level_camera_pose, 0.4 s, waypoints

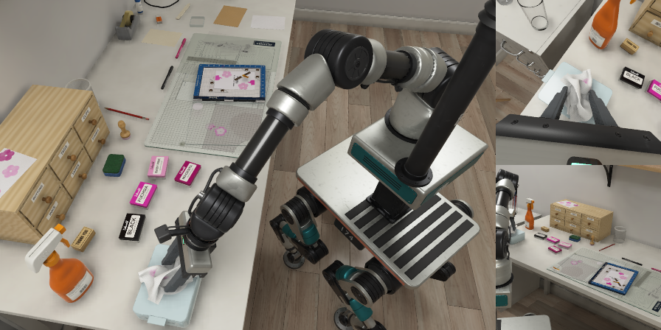R -180 818 328, -47 88 -11, -23 0 97, 53. Camera 900, 0 79 62, 100 0 0
R455705332453588489477500597053

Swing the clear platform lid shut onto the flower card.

R461689336452587490481501598053
